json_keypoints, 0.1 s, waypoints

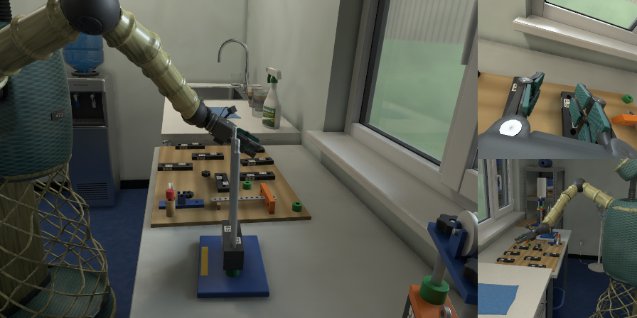R 826 174 107, 84 24 -49, 27 -96 -1, 58. Base. Camera 1065 -972 494, -23 91 -35, 97 26 4
{"arm": {"points": [724.9, 144.7, 165.6, 814.9, 211.1, 107.3, 836.2, 136.2, 106.8]}, "base": [0.0, 0.0, 0.000]}

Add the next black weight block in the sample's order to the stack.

{"arm": {"points": [722.9, 186.2, 158.4, 798.8, 270.9, 103.7, 835.4, 202.1, 103.5]}}
